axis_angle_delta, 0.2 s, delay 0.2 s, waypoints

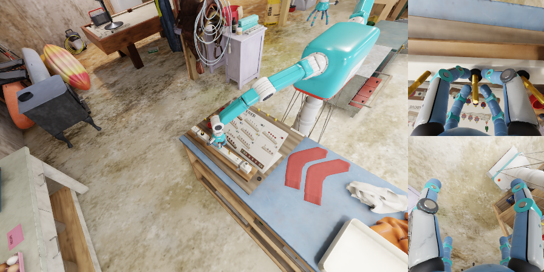R 310 -373 1257, 0 1 -100, 1 100 1, 126, tips 0 -73 123, 72 0 123, 0 72 123, -72 0 123. L 213 801 931, 2 0 -100, 64 77 1, 27, tips 0 20 123, 20 0 123, 0 -20 123, -19 0 123. Base. Camera -291 1209 1849, 54 -33 -78, -65 -74 -14

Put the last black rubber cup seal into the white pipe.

right position: -0.1 -0.1 0.0; rotation: -0.50 0.33 0.80 0.9; thumb: 0.0 0.0 0.0; index: 0.0 0.0 0.0; middle: 0.0 0.0 0.0; ring: 0.0 0.0 0.0
left position: -1.2 -0.3 7.7; rotation: 0.20 0.98 0.04 0.4; gripper: 3.7; thumb: 0.0 0.5 0.0; index: 0.4 0.0 0.0; middle: 0.0 -0.6 0.0; ring: -0.6 0.0 0.0
base: 0.0 0.0 0.0
